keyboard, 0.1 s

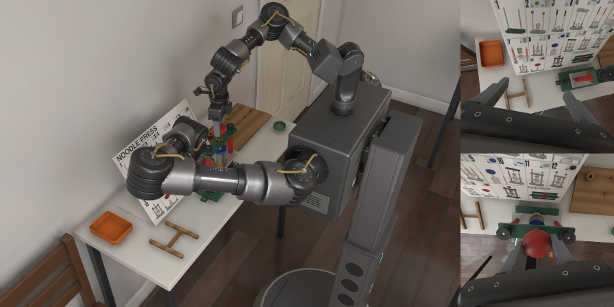R -45 1049 1344, 0 100 0, 25 0 97, 53. L -178 1070 1123, -28 87 40, 82 0 58, 110. Base. Camera 1322, 0 66 75, 100 1 0

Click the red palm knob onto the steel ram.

R> f3 x12
